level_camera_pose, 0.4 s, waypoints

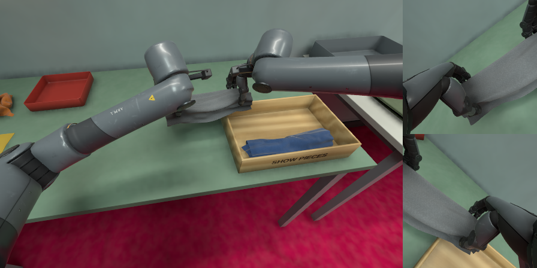R 119 388 519, -1 100 -1, -27 1 96, 59, tips 16 10 123, 27 86 125, 6 85 125, -15 79 121. L -82 388 466, 2 100 -1, 27 -1 -96, 59, tips 17 -8 124, 27 -83 124, 6 -83 125, -15 -76 121. Base. Head 0 49. Camera 534, 0 75 66, 100 0 0
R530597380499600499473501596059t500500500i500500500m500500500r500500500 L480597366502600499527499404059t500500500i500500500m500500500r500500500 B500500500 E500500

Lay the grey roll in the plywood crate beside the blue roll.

R530597380500600499472501596045t501511499i499492500m500495499 L480597366501600500529499404045t501486500i499507500m500506499 B500500489
